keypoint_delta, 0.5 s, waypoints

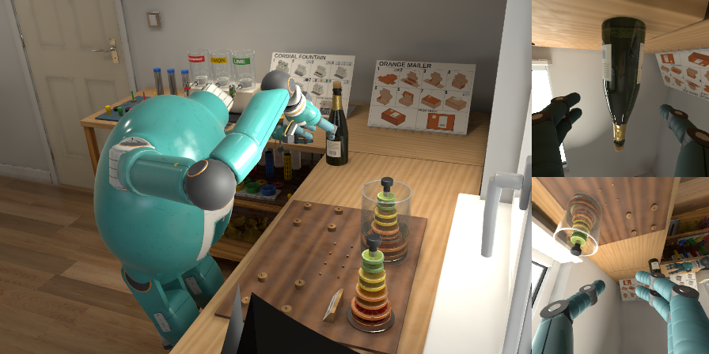R 106 496 1237, 43 71 56, -80 0 60, 42, tips 0 -30 146, 12 29 147, -12 29 146. L 125 751 1893, 99 -1 -13, 13 -2 99, 109, tips 0 63 145, 12 -63 146, -12 -62 146. Base. Camera 880, -3 44 90, 100 6 0

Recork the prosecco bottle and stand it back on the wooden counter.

done
